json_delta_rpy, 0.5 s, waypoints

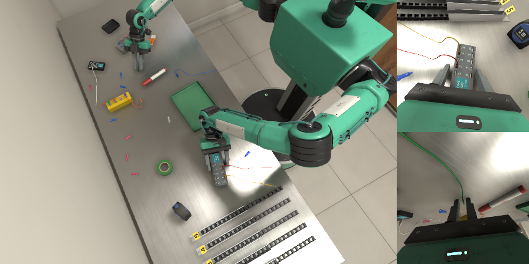R 629 -490 16, 42 39 -82, -67 74 0, 16. L 610 115 16, 30 64 -71, 91 -41 1, 64. Base. Camera 782 293 988, -18 -33 -93, -82 57 -4

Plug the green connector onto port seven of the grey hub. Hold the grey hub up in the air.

{"right": {"position": {"x": 0.3, "y": 0.7, "z": -1.1}, "rotation": {"roll": 0.1, "pitch": 0.1, "yaw": 0.0}, "grip": 0.00}, "left": {"position": {"x": -0.2, "y": 0.0, "z": -0.5}, "rotation": {"roll": 0.0, "pitch": 0.0, "yaw": -0.1}, "grip": 0.21}, "base": {"forward": 0.0, "left": 0.0, "turn_left": 0.1}}
